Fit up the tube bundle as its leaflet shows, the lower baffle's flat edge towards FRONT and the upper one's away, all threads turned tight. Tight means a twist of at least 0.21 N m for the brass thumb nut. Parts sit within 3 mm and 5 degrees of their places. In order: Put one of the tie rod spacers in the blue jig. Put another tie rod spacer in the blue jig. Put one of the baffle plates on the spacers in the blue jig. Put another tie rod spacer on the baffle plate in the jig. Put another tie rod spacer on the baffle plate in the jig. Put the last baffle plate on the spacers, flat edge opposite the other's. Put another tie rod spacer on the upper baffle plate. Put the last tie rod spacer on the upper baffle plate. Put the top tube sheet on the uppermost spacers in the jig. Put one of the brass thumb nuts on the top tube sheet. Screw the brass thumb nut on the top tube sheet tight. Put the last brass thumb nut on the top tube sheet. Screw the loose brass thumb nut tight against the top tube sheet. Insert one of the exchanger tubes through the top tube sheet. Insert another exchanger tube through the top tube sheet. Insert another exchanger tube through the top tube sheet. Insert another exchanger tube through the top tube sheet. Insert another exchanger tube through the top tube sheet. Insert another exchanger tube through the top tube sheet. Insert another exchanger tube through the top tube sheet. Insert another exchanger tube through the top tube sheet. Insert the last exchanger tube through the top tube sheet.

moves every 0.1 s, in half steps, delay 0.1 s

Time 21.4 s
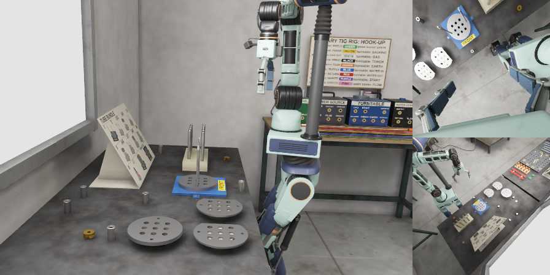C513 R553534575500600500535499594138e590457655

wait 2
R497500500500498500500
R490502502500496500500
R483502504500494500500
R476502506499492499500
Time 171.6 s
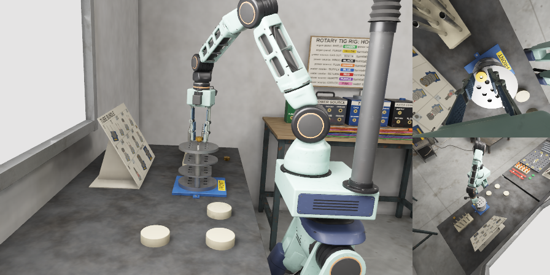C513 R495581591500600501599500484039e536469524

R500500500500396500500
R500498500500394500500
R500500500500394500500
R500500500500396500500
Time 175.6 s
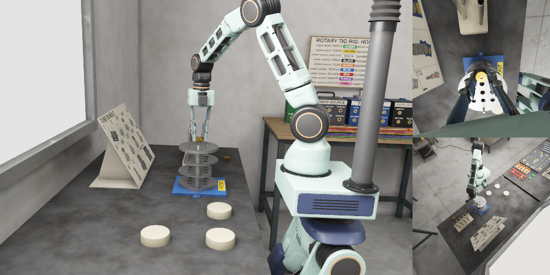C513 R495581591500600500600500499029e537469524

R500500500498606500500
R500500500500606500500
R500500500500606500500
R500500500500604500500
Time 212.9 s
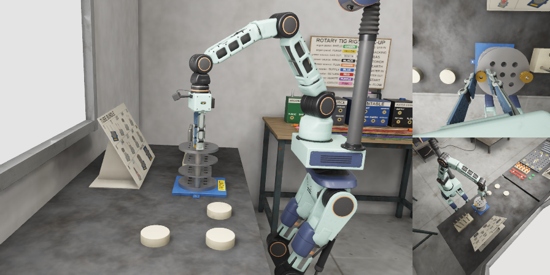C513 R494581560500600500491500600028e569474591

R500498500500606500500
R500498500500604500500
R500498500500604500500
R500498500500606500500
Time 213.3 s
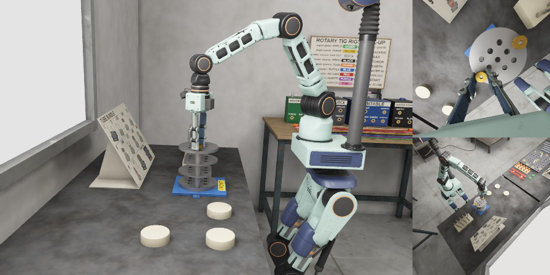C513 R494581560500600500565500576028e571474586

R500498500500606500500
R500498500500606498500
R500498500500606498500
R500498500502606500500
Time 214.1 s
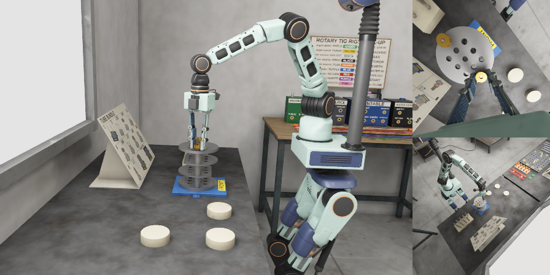C513 R494581560500600500575500434028e575477576

R500498500502562498500
R500498500500522500500
hold
hold
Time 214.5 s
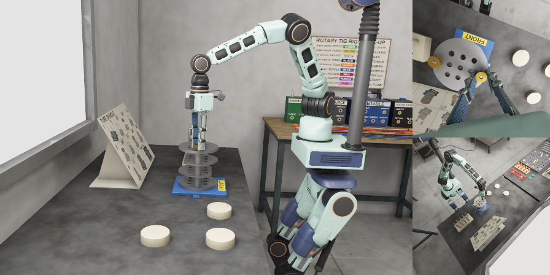C513 R494581560500600500554500416028e575478574

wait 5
R500496500500456500511
R500496500500412500500
R500498502500396500500
R500502502500394500500
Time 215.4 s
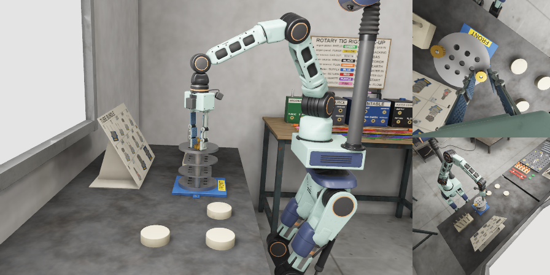C513 R494580560500600501584500445040e574477577

R500502500498394500500
R500500500498394500500
R500498500500392500500
R500500500500394500500
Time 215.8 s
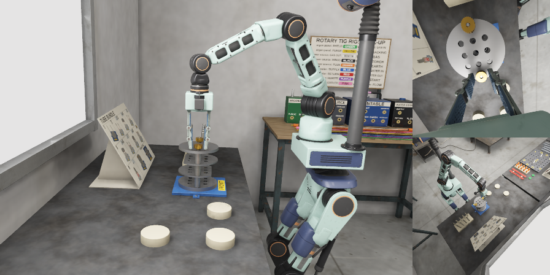C513 R494581560500600500598500521040e572475583

R500500500498394500500
R500500502498394500500
R500500500500394500500
R502500500500396500500
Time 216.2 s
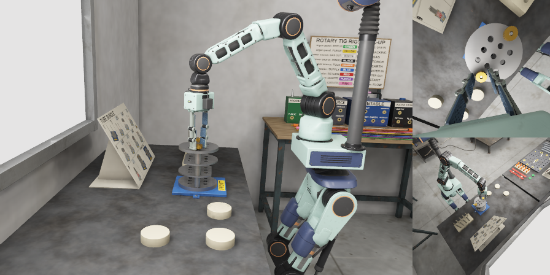C513 R494581560500600500552500585040e570474588

R500500500500396500500
R500500502500394500500
R500500500500394500500
R500500500500394500500
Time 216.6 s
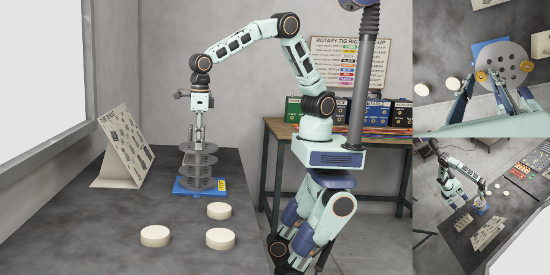C513 R494581560500600501477499597040e568474592

R500500500500396500500
R500500500500394500500
R500500500500394500500
R500500500500394498500
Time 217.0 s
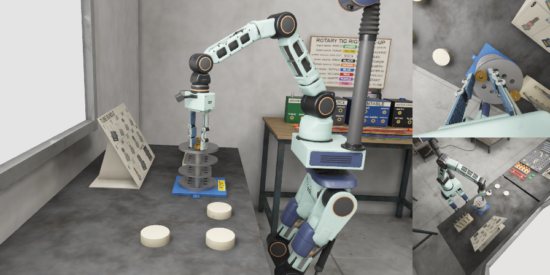C513 R494580560500600500414500551040e566474597

R500500500500396498500
R500500500500394500500
R500500500500394500500
R500500500500394500500
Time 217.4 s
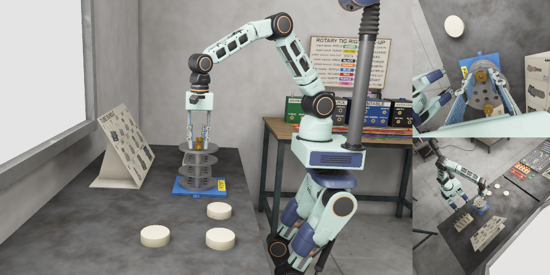C513 R494580560500600501403500475040e564475601

R500500500498396500500
R502500500500394498500
R500502500500394500500
R500502500500394500500
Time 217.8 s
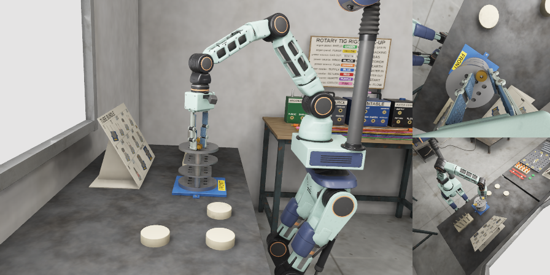C513 R494580560500600500450501413040e561476606

R500500502500396500500
R500500500500402498500
R500500500500438498500
R500500500500476500500
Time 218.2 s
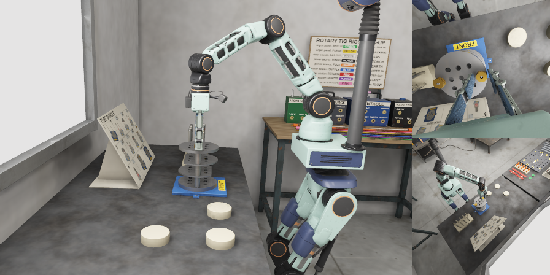C513 R494581560501600500520500402040e559478610

hold
hold
hold
hold
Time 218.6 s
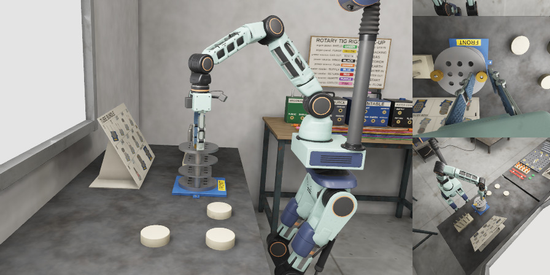C513 R494581560500600500525500403040e559478610

hold
R500502500
hold
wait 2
R500500500500544500461
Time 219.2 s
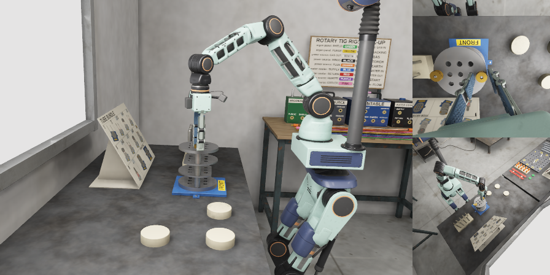C513 R494581560500600500525500403040e559478610

R500500500500588500500e513490474
R500500498500604500500
R498498502500606502500
R498498502500606502500
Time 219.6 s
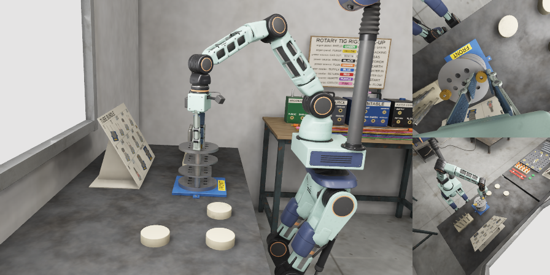C513 R494581560500600500455500411028e562476605

R498498502500606500500
R498498502500606500500
R500498502502606500500
R500498502502606500500
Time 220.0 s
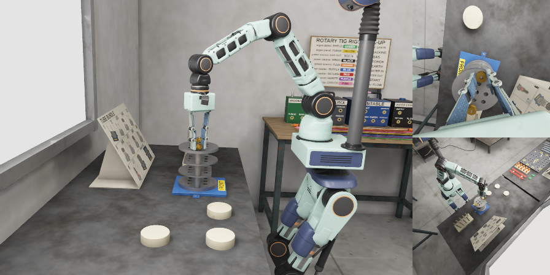C513 R494581560501600500405500470028e564475601

R500498502502606500500
R500498502502604500500
R500498502502604500500
R500498502502604500500
